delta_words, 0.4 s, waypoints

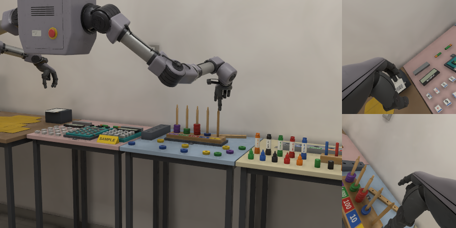R 239 326 2217, -2 97 25, 0 -25 97, 71, tips 15 -12 123, 26 105 124, 5 44 75, -11 40 66, -27 38 59. L -683 283 2562, 0 100 0, -47 0 -88, 48, tips 15 -15 124, 23 -78 125, 5 -78 125, -11 -40 66, -27 -38 59. Base. Camera 526, 0 17 99, 100 -1 0

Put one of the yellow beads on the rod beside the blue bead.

R left 10 near 21 tipnear 1 cw 2 tipleft 2 close 21t500516501i499485501m500500500r500500500l500500500 L close 1t500500500m500500500r500500500l500500500 B500500500
